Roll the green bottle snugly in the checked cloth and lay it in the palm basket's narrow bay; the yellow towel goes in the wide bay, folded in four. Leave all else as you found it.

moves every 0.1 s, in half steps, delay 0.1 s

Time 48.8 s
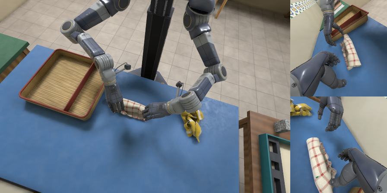C563 R481678328500600500534500406078t515500624i521593626m504593626r487594621l473594607e416636409 L528672311500600499600500494060t514491625i521416625m504416626r487415622l473413609e605642359

R527508508500536500500 L527492508502490501500
R527508508500536500500 L525492507503490499500
R526508510500536500500 L526492505501492498500
R526510510500536500500e532508469 L526490505500492500500
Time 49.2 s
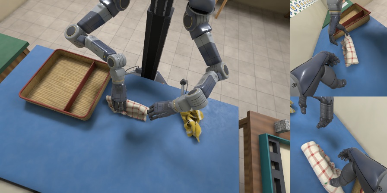C563 R486680329500600500507500400078t515500624i521593626m504593626r487594621l473594607e421639405 L534671312500600500600500502060t514491625i521416625m504416626r487415622l473413609e610643362

R527510508500536500500e536506466 L525490507500490500500
R527508508500536500500e539508468 L528492506500490500500
R524512509500532500500 L526492505500492500500
R519522507500524500500 L525490507500492500500
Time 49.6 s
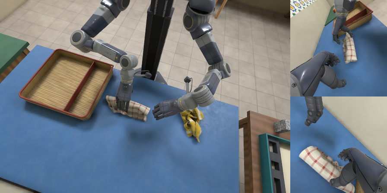C563 R493682331500600500480500402078t515500624i521593626m504593626r487594621l473594607e429641398 L540669313500600500600500509060t514491625i521416625m504416626r487415622l473413609e614644365

R511534506500516500500 L525492507500492500500
R505542504500508500500 L523492506500492500500
R501546503 L523492506500490500500
R499546502e504514508 L523492506500492500500e517496511
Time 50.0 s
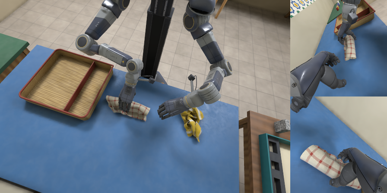C563 R495690332500600500469500405078t515500624i521593626m504593626r487594621l473594607e434645397 L546667314500600500599500515060t514491625i521416625m504416626r487415622l473413609e618645369

R499540502500500500500e502510505 L519492505500494500500
R499530502 L515494505501494498500
R499516502 L507496505
R497506503
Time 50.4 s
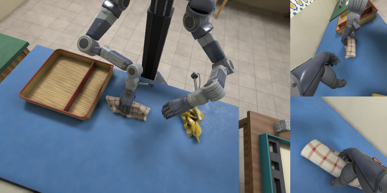C563 R495699332500600500469500405078t515500624i521593626m504593626r487594621l473594607e435648399 L550666315500600501598500520060t514491625i521416625m504416626r487415622l473413609e621645371

L499498502
R499498502 L499498502
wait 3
L497498503
hold
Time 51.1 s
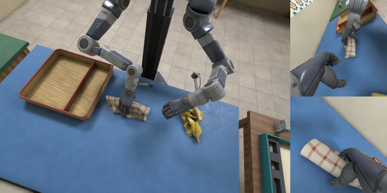C563 R495699332500600500469500405078t515500624i521593626m504593626r487594621l473594607e435649399 L550666315500600501598500520060t514491625i521416625m504416626r487415622l473413609e621644371

hold
hold
Rt500508500i500493500m500493500r500492500l500492502
Rt500513500i500489500m500488500r500487500l500488502
Rt500512500i500489500m500488500r500487500l500488501
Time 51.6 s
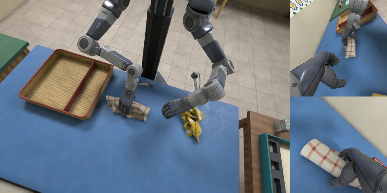C563 R495699332500600500469500405075t515502624i521592626m504592626r487592621l473591608e435649399 L550666315500600501598500520060t514491625i521416625m504416626r487415622l473413609e621644371

Rt500511500i500489500m500488500r500488500l500493499
Rt500510500i500488500m500487500r500488500l499492499
Rt500497500i500488500m500487500r500488500l500490500
Rt500499500i500491500m500495500r500493500l500493500
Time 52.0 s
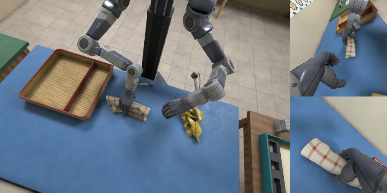C563 R495699332500600500469500405045t515515624i521576626m504575626r487575621l473577609e435649399 L550666315500600501598500520060t514491625i521416625m504416626r487415622l473413609e621644371

Rt500514498i500494498m500497498l500496500
Rt502531494i499489496m500495497r500498500l500498500
Rt503542489i499483495m500491497
Rr501495499
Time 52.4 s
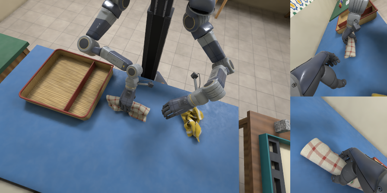C563 R495699332500600500469500405044t516513624i521572625m504571625r487570622l472570609e435649399 L550666315500600501598500520060t514491625i521416625m504416626r487415622l473413609e621644371

Ri500481495m501490497l500499500
Rt502540488i500479494m501488496l500498500
hold
Rl500498500
R499496502
R499490502t502541488i499478494
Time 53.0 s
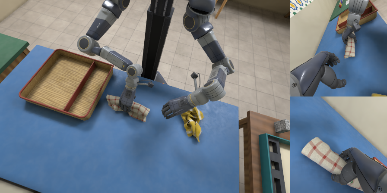C563 R495699332500600500469500405044t517514624i521573625m504572626r487571622l472569610e435649399 L550666315500600501598500520060t514491625i521416625m504416626r487415622l473413609e621644371

R497480503m500487496l500498500
R495468502
R495466502l500498500
R497470503
